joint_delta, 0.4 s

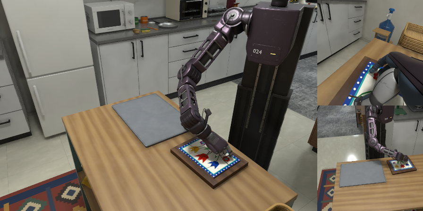R joints 38 25 -56 70 93 -69 -42, 420 -10 38, -47 16 -87, 31 95 1, 40, tips 13 3 105, 12 73 106, 6 38 53, -8 35 47, -18 35 43. Torso joints 776. Base. Camera 1174 198 683, -71 -49 -50, -56 83 -2

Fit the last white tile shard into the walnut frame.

R503513503533500495525503t499495499i500505500m500500501r500499501l500500500 B500500500
